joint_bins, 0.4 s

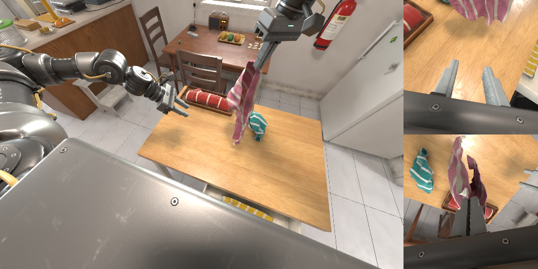R joints 129 -1 -110 73 -70 47 126, 542 12 1296, -1 18 -98, -68 72 13, 2. L joints 88 70 -97 127 -38 3 -101, 462 239 1085, 28 -66 -70, -92 -39 0, 38. Torso joints 838. Base. Camera 115 26 1520, 50 20 -84, 37 -93 0

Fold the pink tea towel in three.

119 123 125 112 122 119 150 2 123 128 130 134 139 112 139 88 128 128 128 128
